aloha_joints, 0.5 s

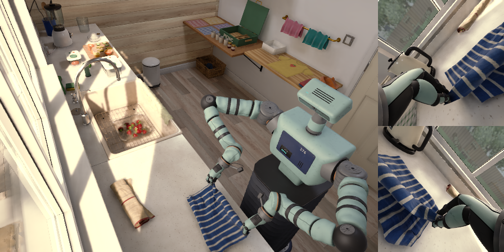R joints 80 63 -95 135 56 -91 132, 407 -157 1003, 9 0 -100, 100 0 9, 0, tips 12 32 106, 18 44 106, 1 42 107. L joints 93 54 -107 131 58 -86 140, 418 123 1002, 9 0 -100, -100 0 -9, 0, tips 12 -31 105, 18 -41 105, 4 -40 106. Torso joints 338. Base. Camera 938 397 2063, -41 -62 -67, -86 51 6
[1.624, 0.935, -1.863, 2.280, 1.018, -1.506, 2.451, 0.00, 0.012, -0.031, 0.105, 0.018, -0.041, 0.105, 0.004, -0.040, 0.106, 1.390, 1.096, -1.654, 2.362, 0.981, -1.580, 2.298, 0.00, 0.012, 0.032, 0.106, 0.018, 0.044, 0.106, 0.001, 0.042, 0.107, 0.338, 0.000, 0.000, 0.000]

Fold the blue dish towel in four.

[1.743, 1.027, -1.802, 2.345, 1.133, -1.530, 2.401, 0.00, 0.015, -0.056, 0.094, 0.016, -0.026, 0.098, 0.004, -0.031, 0.101, 1.505, 1.161, -1.576, 2.409, 1.117, -1.614, 2.265, 0.00, 0.015, 0.059, 0.095, 0.016, 0.028, 0.099, 0.004, 0.032, 0.101, 0.338, 0.000, 0.000, 0.000]
